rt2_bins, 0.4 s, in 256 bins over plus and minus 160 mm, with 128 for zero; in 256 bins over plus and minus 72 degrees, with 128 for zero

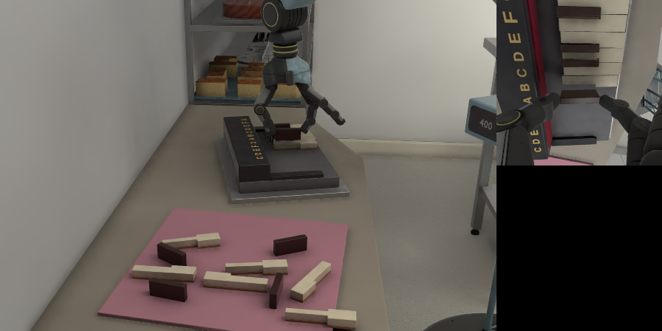R 462 -414 110, -5 1 -100, -95 31 5, 61, tips 0 -42 175, 30 125 157, 0 42 179, -30 126 156. Base. Camera 1117 880 610, -36 -85 -39, -92 39 0

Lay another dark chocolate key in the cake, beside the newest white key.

0 129 128 110 129 129 128 178 128 128 128 128 128 128 128 128 128 128 128 128 128 128 128
